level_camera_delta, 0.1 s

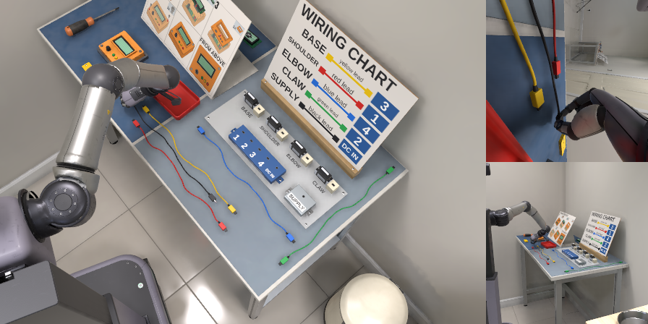R -333 1260 798, -42 75 50, -76 1 -65, 3, tips 13 29 104, 13 51 104, 6 38 54, -8 35 48. Base. Camera 1286, 2 91 42, 100 -2 0

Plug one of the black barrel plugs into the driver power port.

R503462498493490493497t500503499i500496499m500500501r500501501 B500500500
